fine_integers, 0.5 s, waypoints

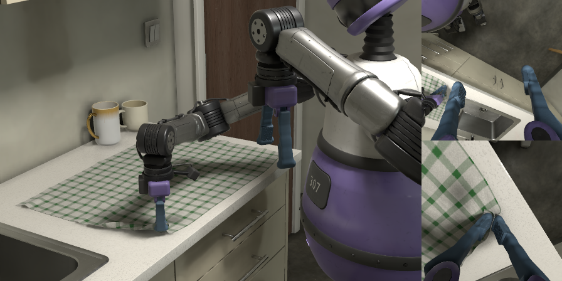R 493 -135 24, 0 0 -100, 14 99 0, 2. L 340 232 328, 0 0 -100, 0 100 0, 100. Camera 698 1293 763, -21 -91 -35, -97 23 -2
49319,-13480,2367,-2180,-31331,-17,187,34038,23160,32813,-6,-31411,6,10000

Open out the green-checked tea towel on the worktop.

49324,-13469,2370,-2176,-31333,-23,4702,34038,23162,32812,-4,-31411,7,10000
